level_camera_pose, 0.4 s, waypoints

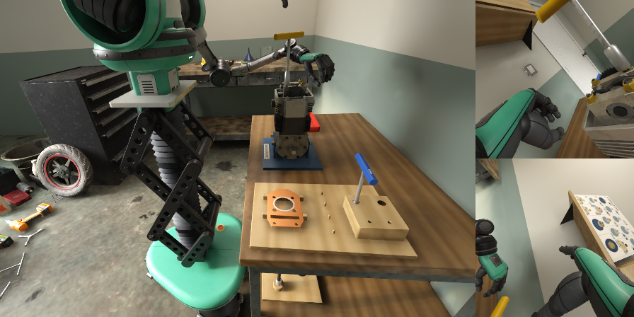R 203 -78 845, 62 77 -10, 62 -42 66, 96, tips 31 -31 114, 24 128 112, 4 135 117, -15 130 111, -33 115 94. L 302 201 878, 27 81 -52, -35 59 73, 16, tips 15 -31 124, 21 -62 125, 4 -62 125, -12 -63 122, -28 -65 109. Base. Camera 1242, -3 51 86, 100 6 0
R551481461562577490562458566096t500500500i500500500m500500500r500500500l500500500 L576550470527581448465559573016t500500500i500500500m500500500r500500500l500500500 B500500500

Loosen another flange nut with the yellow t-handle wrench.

R539494452524590465578503562096i500502499m500501500r500500501l499500500
